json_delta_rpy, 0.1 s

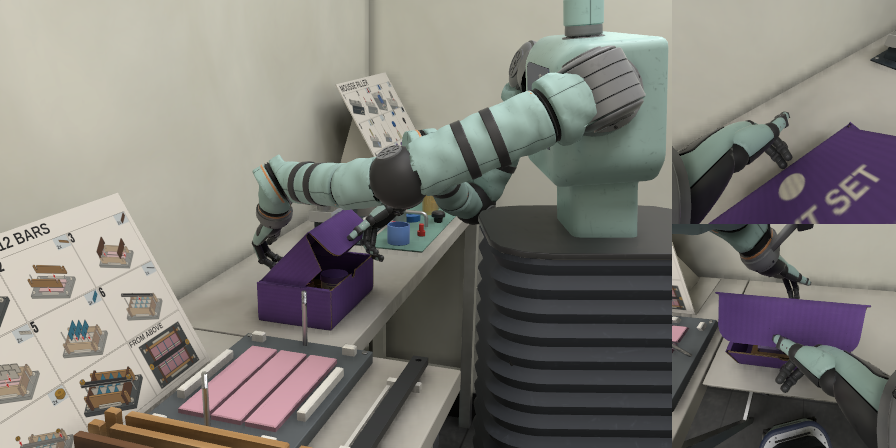R 355 24 916, -4 67 -74, 71 -50 -49, 0, tips 59 72 73, 19 50 98, 4 52 104. L 538 -45 875, -45 -27 -85, -86 37 34, 0, tips 53 -78 71, 19 -49 97, 4 -51 103. Base. Camera 359 1363 1335, 6 -96 -26, -100 -6 -1

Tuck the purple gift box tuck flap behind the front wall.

{"right": {"position": {"x": -0.2, "y": 0.7, "z": 1.5}}, "left": {"position": {"x": -0.7, "y": 1.4, "z": 13.6}, "thumb": {"thumb_x": 0.6, "thumb_y": 0.9, "thumb_z": 0.8}}}
